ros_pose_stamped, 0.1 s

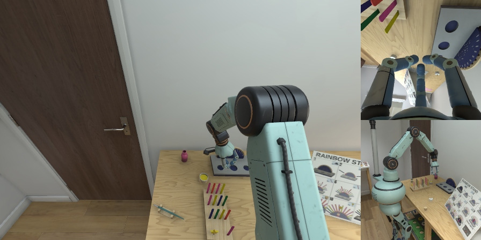R 452 -187 170, -19 -32 -93, 71 -70 9, 10, tips 0 -14 145, 11 6 144, -11 6 144. Base. Head -15 35. Camera 53 187 787, 79 -22 -57, -27 -96 0
pose: {position: {x: 0.4520, y: -0.1872, z: 0.1703}, orientation: {x: 0.909, y: 0.371, z: -0.154, w: 0.115}}
gripper: {position: 0.0101}
thumb: {thumb_x: 0.0000, thumb_y: -0.0138, thumb_z: 0.1447}
index: {index_x: 0.0108, index_y: 0.0063, index_z: 0.1440}
middle: {middle_x: -0.0111, middle_y: 0.0064, middle_z: 0.1444}
base: {forward: 0.0000, left: 0.0000, turn_left: 0.000}
head: {pan: -0.270, tilt: 0.608}

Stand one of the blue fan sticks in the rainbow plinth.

pose: {position: {x: 0.4101, y: -0.1478, z: 0.1643}, orientation: {x: 0.919, y: 0.303, z: -0.195, w: 0.160}}
gripper: {position: 0.0096}
thumb: {thumb_x: 0.0000, thumb_y: -0.0134, thumb_z: 0.1440}
index: {index_x: 0.0092, index_y: 0.0052, index_z: 0.1432}
middle: {middle_x: -0.0085, middle_y: 0.0050, middle_z: 0.1432}
base: {forward: -0.0001, left: 0.0000, turn_left: 0.000}
